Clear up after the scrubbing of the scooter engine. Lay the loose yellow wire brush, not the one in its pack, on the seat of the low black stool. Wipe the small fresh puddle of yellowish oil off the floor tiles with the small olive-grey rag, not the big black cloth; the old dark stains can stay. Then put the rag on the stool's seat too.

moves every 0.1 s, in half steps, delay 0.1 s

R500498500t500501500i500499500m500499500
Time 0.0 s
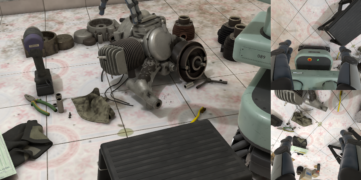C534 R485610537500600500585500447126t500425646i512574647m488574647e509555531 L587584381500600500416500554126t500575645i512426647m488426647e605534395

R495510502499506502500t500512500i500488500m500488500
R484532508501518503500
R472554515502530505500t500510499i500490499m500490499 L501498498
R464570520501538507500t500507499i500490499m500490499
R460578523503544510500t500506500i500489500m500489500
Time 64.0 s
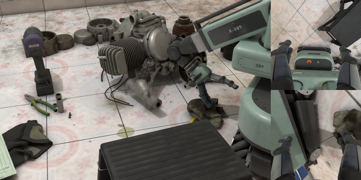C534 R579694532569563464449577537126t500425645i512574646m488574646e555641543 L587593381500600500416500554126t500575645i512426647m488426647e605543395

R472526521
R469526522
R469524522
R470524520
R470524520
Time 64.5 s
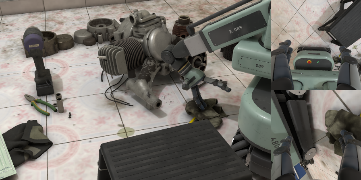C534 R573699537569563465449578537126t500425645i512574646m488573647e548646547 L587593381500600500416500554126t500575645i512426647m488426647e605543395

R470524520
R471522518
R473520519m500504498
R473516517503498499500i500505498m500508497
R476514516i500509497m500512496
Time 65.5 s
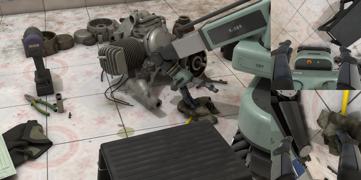C534 R564703543570563467448577538122t500425645i512565650m488564651e540650552 L587593381500600500416500554126t500575645i512426647m488426647e605543395

Ri500522490m500526488
R500512500496502498500i500523490m500527488
Ri500523490m500527487
Ri500523490m500527487
Ri500522489m500526486
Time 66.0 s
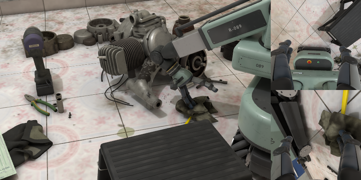C534 R564702543569564466448576538126t500425645i512571648m488569649e540650552 L587593381500600500416500554126t500575645i512426647m488426647e605543395

R503516499497500497500m500526486
hold
Ri500511493
Ri500509495m500514492
Ri500507496m500512493
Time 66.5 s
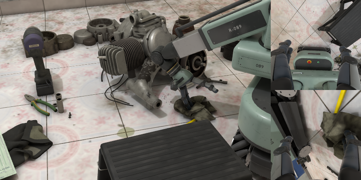C534 R564703543569564466448576538126t500425645i512582643m488581644e540650552 L587593381500600500416500554126t500575645i512426647m488426647e605543395

Ri500506497m500511494
R499498502496498498500i500504497m500510494
R499482502494496500500i500503498m500509495
R498470506488492504500i500502498m500508495
R494464508483486510500i500501500m500506496
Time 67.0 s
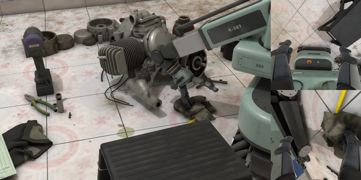C534 R564702543569564466446576537126t500425645i512582643m488582643e540649552 L587593381500600500416500554126t500575645i512426647m488426647e605543395

R490468513480482518500i500498501m500502498
R489476515476476522500i500494503m500499500
R489486517474474526500i500492504m500495503
R490492520474472526500m500491505
R490496520476472527500i500496502m500491505
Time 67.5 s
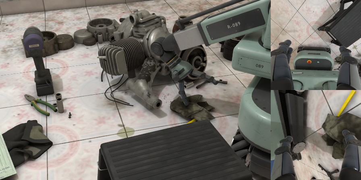C534 R562697546564569466431571514126t500425645i512576646m488581643e541642555 L587593381500600500416500554126t500575645i512426647m488426647e605542395

R489500517476470527500
R489504517475470529500
R488506519477470529500
R488508519477470529500m500499500
R488510519478468528500
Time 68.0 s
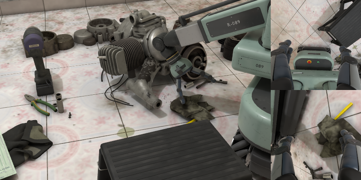C534 R560698550557575466419557489126t500425645i512574646m488575647e542640557 L587593381500600500416500554126t500575645i512426647m488426647e605543395

R489512517480468528500
R490512520480468528500
R490512520480468528500
R490514520482466527500
R489514517482466527500
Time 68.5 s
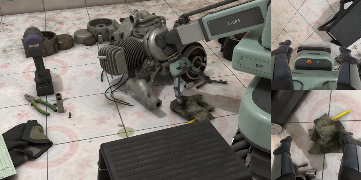C534 R557700554549580466415537463126t500425645i512574646m488574646e544640560 L587593381500600500416500554126t500575645i512426647m488426647e605543395

R489512517483468525500
R489510515486470524500
R492508514486472523500
R493506512490476520500
R494504510491480516500
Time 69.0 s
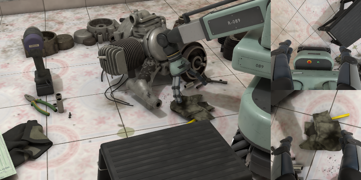C534 R555703557542585467421517442126t500425645i512574646m488574646e546640563 L587593381500600500416500554126t500575645i512426647m488426647e605543395

R494502508495486511500
R498500506497492507500
hold
hold
hold
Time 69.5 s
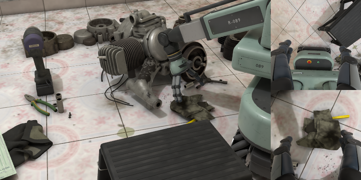C534 R554704558539586467425509435126t500425645i512574646m488574646e547639564 L587593381500600500416500554126t500575645i512426647m488426647e605543395

R498498499500498500500t500501500i500498500m500498500
R495502496500492504500t500511500i500489500m500489500
R490506494501482507500t500508503i500494502m500494502
R485506489500474511500t500503500i500497500m500497500
R481506488501468513500t500501499i500497499m500497499
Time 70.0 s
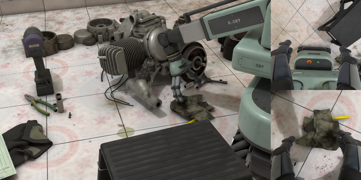C534 R553705558539587470428508431117t500433647i512567648m488567648e547639563 L587593381500600500416500554126t500575645i512426647m488426647e605543395

R480506485500466515500i500498499m500498499
R480508485500464515500t500502499i500497499m500498499
R478510485501464513500t500506501i500495501m500495501
R477516486501462513500t500517503i500486502m500486502
R479524487502462512500t500503501i500497501m500497501
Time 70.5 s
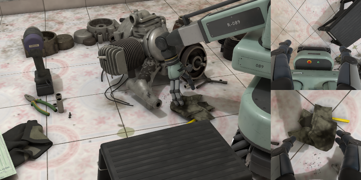C534 R548707555536591480449501414101t500440647i512559648m488559648e544639554 L587593381500600500416500554126t500575645i512426647m488426647e605543395

R481534488502464512500t500495499i500504499m500504499
R483544489503470510500
R487552490501478507500
R492552494500486504500t500499499
R497544497501492503500
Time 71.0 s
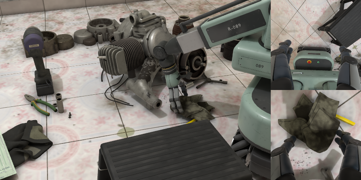C534 R545715553534593488467500406109t500436646i512562647m488562647e543644550 L587593381500600500416500554126t500575645i512426647m488426647e605543395

R498528499
hold
hold
hold
R500502500t500505500i500495500m500496500
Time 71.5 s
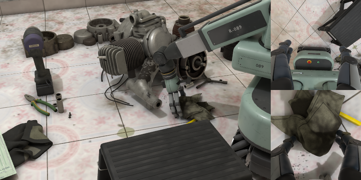C534 R545720553533594489469499405109t500436645i512563647m488562646e542648549 L587593381500600500416500554126t500575645i512426647m488426647e605543395

R500500500t500513502i500492502m500491502
Rt500525501i500483502m500481502
Rt500533499i500476501m500472502
Rt500527498i500480500m500473501
Rt500518496i500484498m500475499
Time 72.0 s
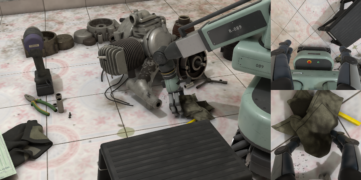C534 R545719553533594488469499405060t500468646i512540648m488551648e543648549 L587593381500600500416500554126t500575645i512426647m488426647e605543395

Rt500513496i500487497m500475497
Rt500516494i500482495m500470495
Rt500522492i500477493m500468493
Rt500520493i500478494m500475494
Rt500514496i500483496m500485497
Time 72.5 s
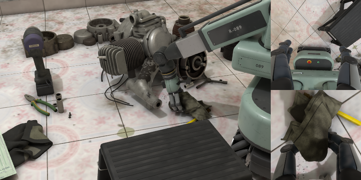C534 R545720553533594489469500405017t500486640i512522644m488518643e543649549 L587593381500600500416500554126t500575645i512426647m488426647e605543395

Rt500515494i500482495m500486496
Rt500517493i500481494m500485496
Rt500518492i500480494m500484495
R500498500i500480493
R500488500t500519491i500479493m500484494
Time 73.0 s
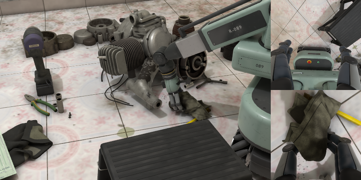C534 R545720553533594489469500405014t500487642i512520646m488515644e542648549 L587593381500600500416500554126t500575645i512426647m488426647e605543395

R500474500t500520491m500483494
R500452500i500479492
R500428500500498500500m500483493
R497404501500496500500t500521490i500478492
R497384503499494502500m500482493
